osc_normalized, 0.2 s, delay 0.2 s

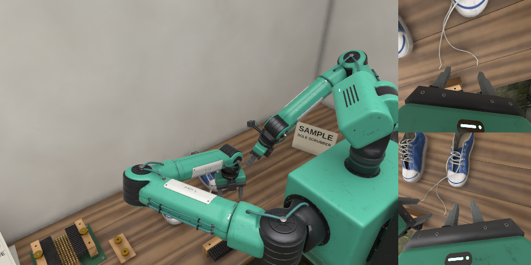R 520 -96 173, 33 26 -91, 41 -91 -11, 29. L 459 64 113, -4 -1 -100, -48 -88 3, 67. Base. Camera -200 650 1073, 67 -46 -59, -58 -81 -3

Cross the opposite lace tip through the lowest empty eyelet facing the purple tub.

[0.040, -0.191, 0.073, 0.007, -0.094, 0.204, 0.48, -0.086, -0.088, -0.170, 0.030, 0.005, 0.046, -0.22, 0.000, 0.000, 0.000]
